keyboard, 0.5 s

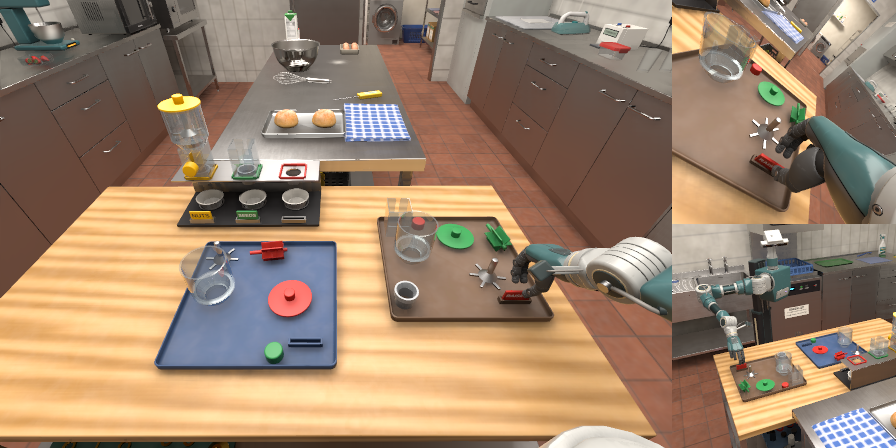R 381 514 402, 0 100 8, -1 -8 100, 18, tips 15 30 125, 24 63 125, 6 63 125, -10 40 66, -22 39 60. Base. Head -30 41. Camera 577, 0 66 76, 100 0 0

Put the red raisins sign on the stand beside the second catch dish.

> f21 w1 x11 thumb 0 6 0 index 0 -6 0 middle 0 -5 0
